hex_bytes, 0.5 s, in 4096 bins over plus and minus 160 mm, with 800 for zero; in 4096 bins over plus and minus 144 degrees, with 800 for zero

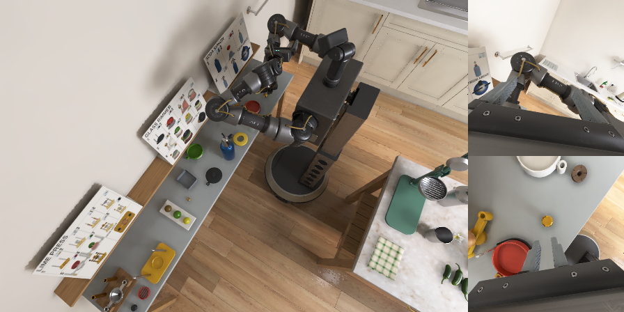R 127 1357 1024, -5 98 21, 97 0 23, 22. L 177 860 936, 35 18 92, 93 -20 -31, 110. Base. Camera 2250, -6 92 38, 100 7 0

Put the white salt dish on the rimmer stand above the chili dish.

A758CC8867B17C79DCCC9800800800800800800000800800800
